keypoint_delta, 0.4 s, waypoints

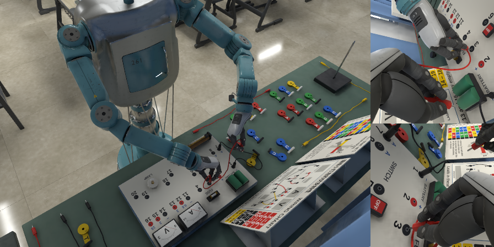R 109 943 510, 15 97 -19, 93 -8 36, 4, tips 15 35 125, 25 52 126, 6 54 125. L 223 837 591, 35 89 -29, 63 0 78, 3, tips 15 -35 124, 25 -50 125, 7 -56 125. Base. Camera 1026, 1 77 64, 100 -1 0

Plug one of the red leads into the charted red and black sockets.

R500507500504499501495499498t502510497i498494498m500496498 L500500500497500497503500504t501489496i498505499m500504498 B499500500
